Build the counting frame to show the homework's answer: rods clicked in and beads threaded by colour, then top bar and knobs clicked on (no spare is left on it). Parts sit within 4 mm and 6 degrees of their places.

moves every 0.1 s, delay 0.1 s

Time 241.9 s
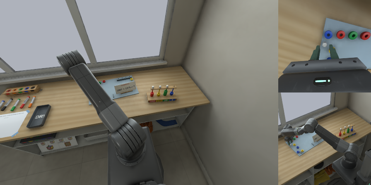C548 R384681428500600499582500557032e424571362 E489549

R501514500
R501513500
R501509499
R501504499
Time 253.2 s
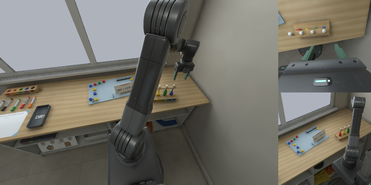C548 R577627396500600500600500509070e521522338 E489549

hold
hold
hold
hold
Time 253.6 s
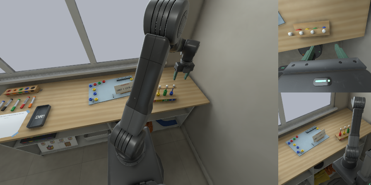C548 R577627396500600500600500509070e521522338 E489549

done
